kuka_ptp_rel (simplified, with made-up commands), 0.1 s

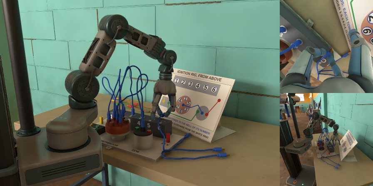R joints -55 51 26 100 5 59 60, 529 143 93, -9 -5 -99, 50 -87 0, 10, tips 0 -14 157, 97 0 156, 0 15 157, -97 0 156. Torso joints 576. Base. Camera -78 -905 529, 41 87 -27, 90 -43 -2

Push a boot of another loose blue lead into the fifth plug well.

GRIP(0.0)
